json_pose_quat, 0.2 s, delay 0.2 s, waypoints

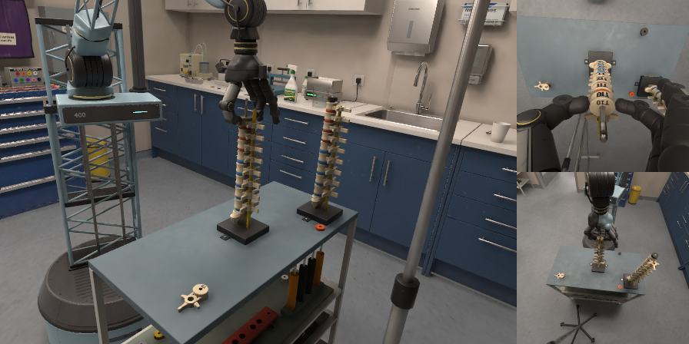R 707 312 339, 2 4 -100, -33 94 3, 37, tips 0 -32 158, 30 95 176, 0 28 160, -30 95 176. Camera 1521 -140 557, -79 49 -36, 50 86 6
{"arm": {"position": [0.707, 0.312, 0.339], "rotation": [0.013, -0.166, 0.986, 0.020], "gripper": 0.037, "thumb": [0.000, -0.032, 0.158], "index": [0.030, 0.095, 0.176], "middle": [0.000, 0.028, 0.160], "ring": [-0.030, 0.095, 0.176]}}

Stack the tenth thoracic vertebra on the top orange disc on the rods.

{"arm": {"position": [0.707, 0.312, 0.340], "rotation": [0.014, -0.164, 0.986, 0.020], "gripper": 0.043, "thumb": [0.000, -0.036, 0.158], "index": [0.030, 0.094, 0.176], "middle": [0.000, 0.032, 0.160]}}
